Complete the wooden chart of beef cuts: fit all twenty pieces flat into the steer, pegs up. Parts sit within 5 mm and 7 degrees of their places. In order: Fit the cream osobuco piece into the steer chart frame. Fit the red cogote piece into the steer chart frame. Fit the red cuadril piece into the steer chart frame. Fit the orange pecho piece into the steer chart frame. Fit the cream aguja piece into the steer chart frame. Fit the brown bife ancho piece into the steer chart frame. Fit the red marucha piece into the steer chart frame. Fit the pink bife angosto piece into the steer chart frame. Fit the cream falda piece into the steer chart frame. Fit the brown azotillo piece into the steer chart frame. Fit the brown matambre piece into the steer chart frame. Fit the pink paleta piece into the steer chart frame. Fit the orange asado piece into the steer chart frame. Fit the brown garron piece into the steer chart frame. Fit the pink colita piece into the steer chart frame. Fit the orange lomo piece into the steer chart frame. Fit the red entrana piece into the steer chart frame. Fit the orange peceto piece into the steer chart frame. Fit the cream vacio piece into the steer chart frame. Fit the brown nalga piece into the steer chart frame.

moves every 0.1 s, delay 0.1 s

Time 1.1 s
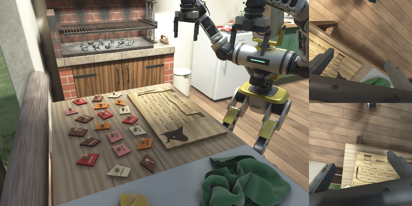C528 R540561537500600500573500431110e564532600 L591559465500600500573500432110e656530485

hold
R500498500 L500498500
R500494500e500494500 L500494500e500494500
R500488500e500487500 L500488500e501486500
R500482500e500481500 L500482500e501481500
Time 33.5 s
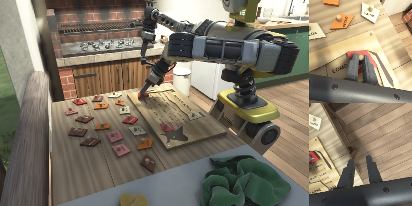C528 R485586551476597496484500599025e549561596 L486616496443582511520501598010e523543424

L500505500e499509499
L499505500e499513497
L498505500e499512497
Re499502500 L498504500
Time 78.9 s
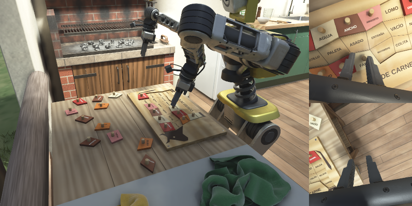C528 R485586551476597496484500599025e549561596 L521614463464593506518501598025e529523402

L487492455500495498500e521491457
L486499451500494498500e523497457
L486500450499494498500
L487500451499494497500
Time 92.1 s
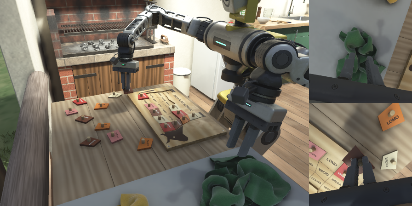C528 R471608488496599488403499524011e500534559 L549585350478597489456500590025e627559350

R554500489500490499500e501495500 L500500500
R554501489500490499500e499496496
R554501489500489500500e497493491
R552502490500490499500
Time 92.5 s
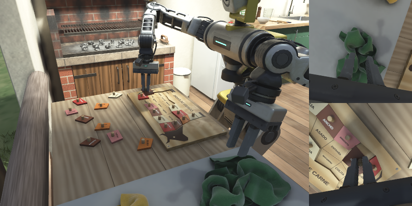C528 R495608484498599488400499509011e501531559 L548585350478597489456500590025e627559350

R544508492500492499500
R534516493500493499500
R519519496
R506518499
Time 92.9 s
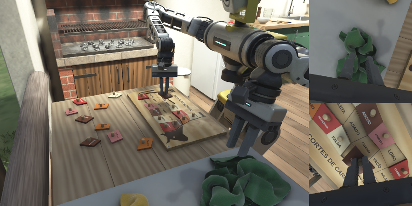C528 R514611480500599488400499496011e498531552 L549585350478597489456500590025e627559350

R500511500
hold
R500500500
hold
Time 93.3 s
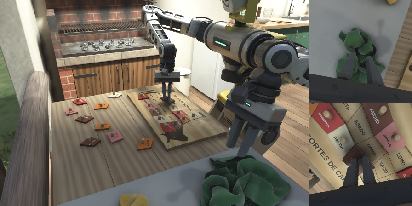C528 R516616479501599488400500495011e496534550 L548585350478597489456500590025e627559350

hold
R500502500
R500504500
R500506500
R500506500
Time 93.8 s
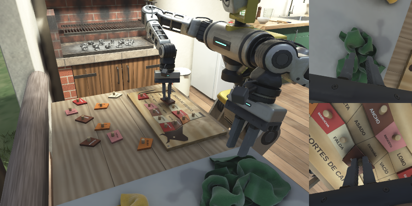C528 R516617479501599488400500495011e496534550 L549585350478597489456500590025e627559350

R501505500
R502504500
R502503500
R501502500
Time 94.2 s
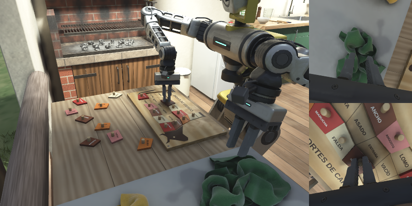C528 R516620480501599488400500495011e495536549 L549585350478597489456500590025e627559350

R501501500
hold
hold
R500500500499500500514
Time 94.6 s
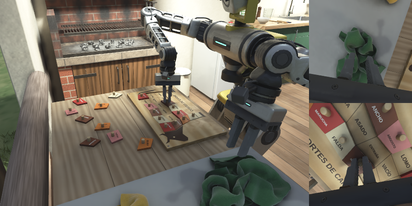C528 R516620479500599488400500495011e495536549 L548585350478597489456500590025e627559350

hold
R500500501500500500500
R500500500
R499495499
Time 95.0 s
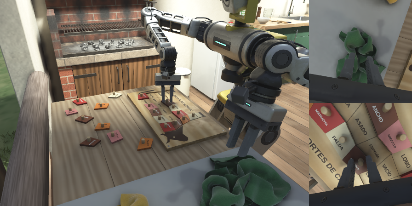C528 R516620480500599487400500495025e495536549 L549585350478597489456500590025e627559350

R498486497e502489500
R492479491499503500500e503485498
R483477480498506500500
R474482471496508500500
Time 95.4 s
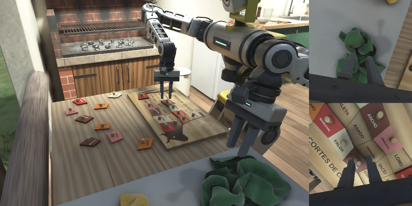C528 R514614477500599486400500498025e496532549 L549585350478597489456500590025e627559350

R469492464495509500500
R467499462495510500500
R466500461495511500500e493502472
R466500460495511501500e494502471
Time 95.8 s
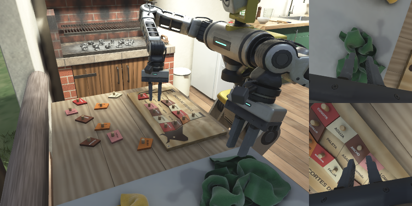C528 R500610461498598480401500512025e494532541 L548585350478597489456500590025e627559350

R466500460495511502500
R466500461495511502500
R466500461495511502500
R466500461495511502500
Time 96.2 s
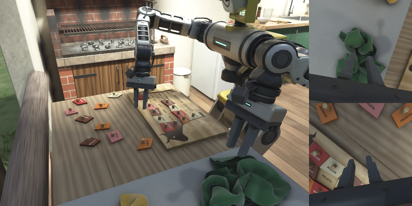C528 R485610444492596474404500529025e491534528 L548585350478597489456500590025e627559350

R466500462495511502500
R469500464495510502500
R473500469496509502500
R478501476497507502500
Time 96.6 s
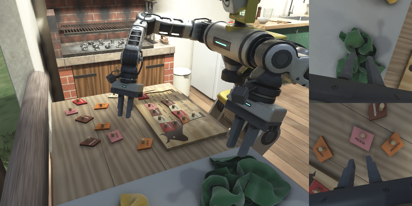C528 R471610428486594469410501543025e491539515 L548585350478597489456500590025e627559350

R484502483498505502500
R491501490498503502500
R496500495499501501500
hold
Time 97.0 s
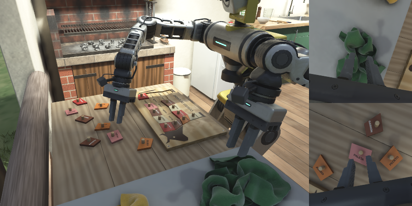C528 R465610421482593468413500549025e492542507 L548585350478597489456500590025e627559350

hold
hold
R499509498
R497517495
R496521494
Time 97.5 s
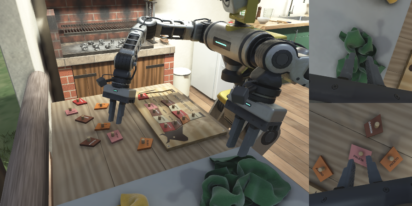C528 R465612421482593468413500549025e492543506 L549585350478597489456500590025e627559350

R496520494
R497516495
R498512496
R498506498
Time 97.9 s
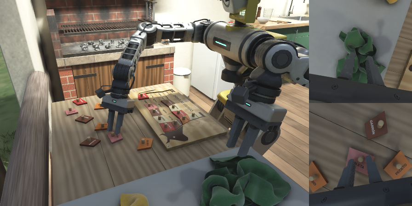C528 R464620418482593468413500549025e493549502 L548585350478597489456500590025e627559350

hold
hold
R500500500500500500483
hold
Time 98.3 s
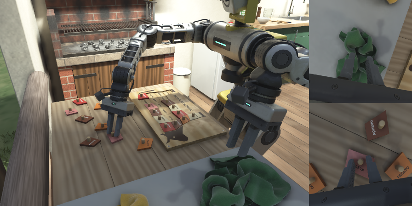C528 R463622418482593468413500549025e493550501 L549585350478597489456500590025e627559350

hold
hold
R500500500500500500497
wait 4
R502489501
R505478503
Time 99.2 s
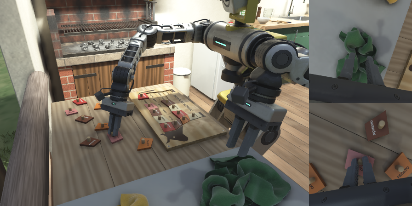C528 R463622418482593468413500549011e493550501 L548585350478597489456500590025e627559350

R514469508500500501500e498473514
R525468514499500502500e498467521
R536478521499499502500
R543491525499499502500
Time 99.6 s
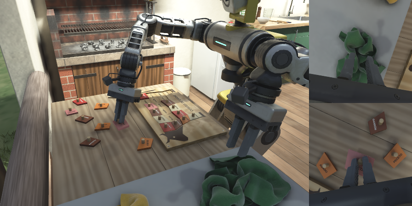C528 R471609422479592467413498549011e492539507 L549585350478597489456500590025e627559350

R546498527499499502500
R547500527499499502500
R546501527499499502500
R546501527499499502500
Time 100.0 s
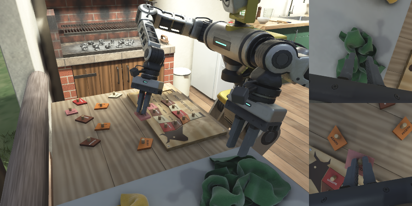C528 R491607434477590464412496548011e492531518 L549585350478597489456500590025e627559350

R546501527499499503500e502492507
R545503526499499503500e501495502
R539508522499500502500e499503497
R530515517499500501500e497511494
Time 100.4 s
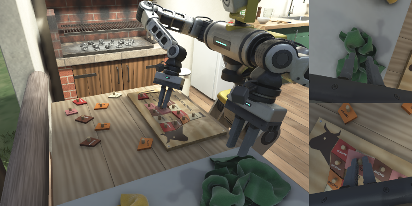C528 R511608445473589462412493547011e493528522 L549585350478597489456500590025e627559350

R516519509
R505518503
R501511500
hold
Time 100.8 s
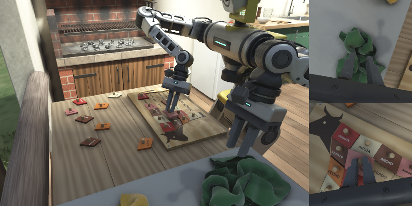C528 R517616449473588462412493547011e491534519 L548585350478597489456500590025e627559350

hold
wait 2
R500502500
R500504500
R501504500
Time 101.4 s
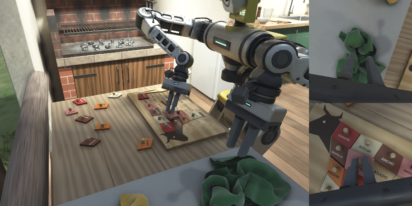C528 R517616448473588462412493547011e491535519 L549585350478597489456500590025e627559350

R502503501
R502503501
R502503501
R501503500
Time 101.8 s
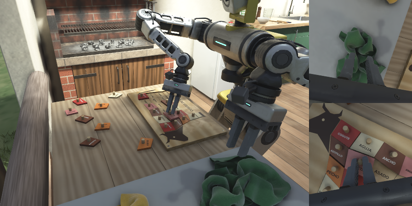C528 R518618449473588462412493547011e491536518 L549585350478597489456500590025e627559350

R501503500502500497500
R500504499504500494497
R500504499504500492497e500494503
R500502498503500493497
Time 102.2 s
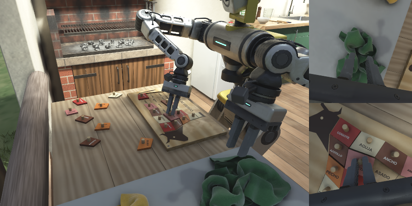C528 R518619448476590464412495546011e491536518 L548585350478597489456500590025e627559350

R500501498502500496497
hold
hold
R500500500500500500514
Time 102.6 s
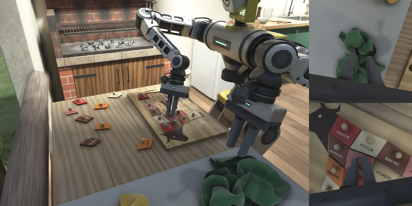C528 R518620448482593467411500546011e491535518 L548585350478597489456500590025e627559350

hold
hold
hold
R500499499
R499491497
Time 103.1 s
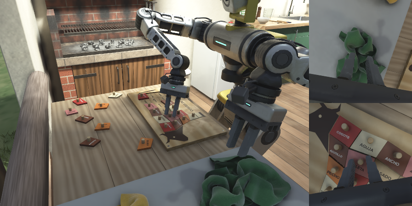C528 R518620448483593467411500546025e491535518 L549585350478597489456500590025e627559350

R496482494
R489478483500502500500
R481480471500505500500e505487485
R477488462500506500500e505494475
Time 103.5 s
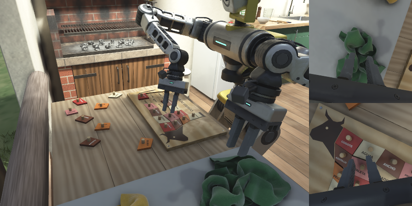C528 R514612443482593468412500548025e492531518 L549585350478597489456500590025e627559350

R474496457500506500500e503503473
R473500457500506500500e504509470
R474500458499506500500e505510470
R477500462499505500500
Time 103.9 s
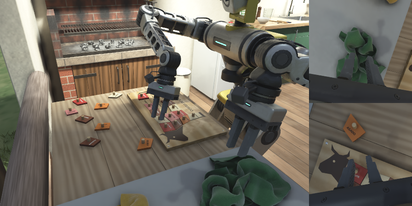C528 R503610424479593470417500556025e494531506 L548585350478597489456500590025e627559350

R480500468500504500500
R485502477500504500500
R490502484
R495501492
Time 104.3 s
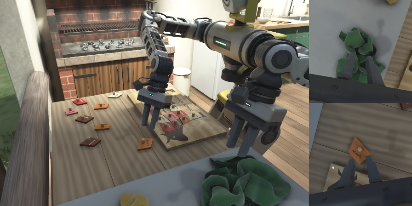C528 R495611412478593471421500561025e496535495 L548585350478597489456500590025e627558350

hold
hold
R497508498
R495516495
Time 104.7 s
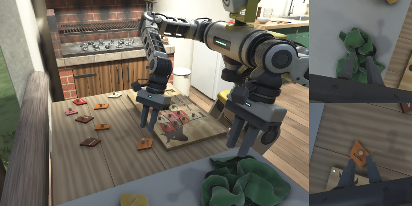C528 R494611410477593471421500561025e497536494 L549585350478597489456500590025e627558350

R495521494500501500500
R495520494
R496516495
R497511496
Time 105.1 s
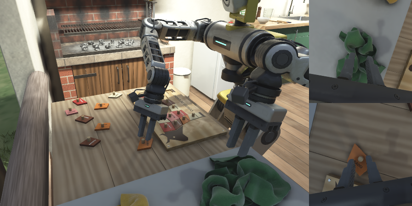C528 R492620408477593471422500562025e497542491 L549585350478597489456500590025e627558350

hold
hold
R500500500500500500483
hold
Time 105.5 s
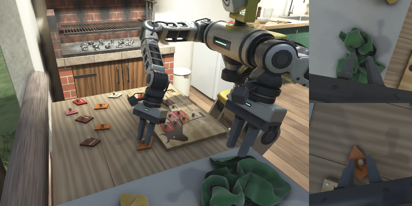C528 R492622407477593471422500562024e498544490 L549585350478597489456500590025e627558350

hold
hold
R500500500500500500497
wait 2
R501491502
R502480505500499500500
R505471514500497499500
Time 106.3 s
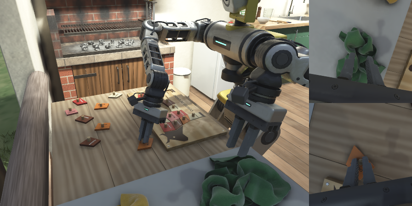C528 R492620407477593471422500562010e498543490 L548585350478597489456500590025e627558350

R509469524500495498500
R512477535500493498500e491478536
R515489544500491497500e491484542
R517496548500490496500
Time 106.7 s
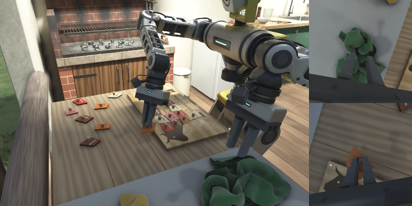C528 R495608417481593469417502556010e494534501 L549585350478597489456500590025e627559350

R518500549501490496500
R518501550501490497500
R518501549501491497500
R517502549501491496500
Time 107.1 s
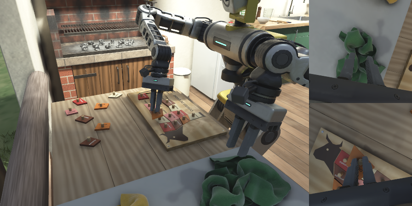C528 R503607438490594467410506543010e492532522 L548585350478597489456500590025e627559350

R516504547501491496500e506501546
R514511539501492497500
R511517528501494498500
R506519515
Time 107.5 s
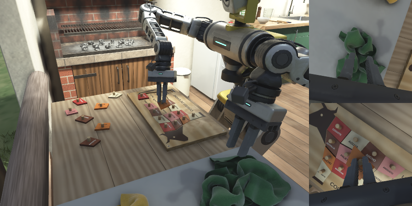C528 R510609458499594467406510532010e494533541 L549585350478597489456500590025e627559350

R501517505
R500510500
R500503500
R500500500500499500500
